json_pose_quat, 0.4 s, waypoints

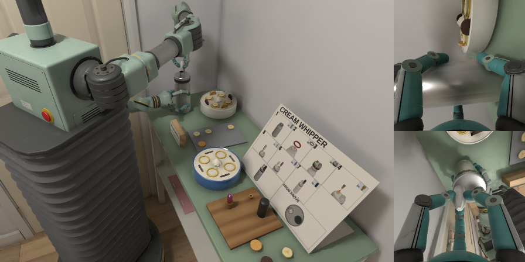R 624 -64 245, 0 0 -100, -100 -8 0, 17, tips 0 -16 146, 14 8 146, -14 9 146. L 597 -98 88, 86 -50 -10, -33 -40 -86, 77, tips 0 42 145, 30 -12 144, -55 -36 146. Base. Camera -393 -762 813, 67 40 -62, 52 -85 1
{"right": {"position": [0.624, -0.064, 0.245], "rotation": [0.000, 0.735, -0.678, -0.002], "gripper": 0.017, "thumb": [0.000, -0.016, 0.146], "index": [0.014, 0.008, 0.146], "middle": [-0.014, 0.009, 0.146]}, "left": {"position": [0.597, -0.098, 0.088], "rotation": [0.171, -0.528, 0.522, -0.648], "gripper": 0.077, "thumb": [0.000, 0.042, 0.145], "index": [0.030, -0.012, 0.144], "middle": [-0.055, -0.036, 0.146]}, "base": [0.000, 0.000, 0.000]}

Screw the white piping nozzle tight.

{"right": {"position": [0.624, -0.064, 0.246], "rotation": [0.000, 0.334, -0.943, -0.002], "gripper": 0.002, "thumb": [0.000, 0.001, 0.138], "index": [-0.005, -0.003, 0.133], "middle": [0.005, -0.004, 0.133]}, "left": {"rotation": [0.176, -0.528, 0.517, -0.650], "gripper": 0.063, "thumb": [-0.001, 0.029, 0.143], "index": [0.002, -0.015, 0.135], "middle": [-0.009, -0.007, 0.138]}}
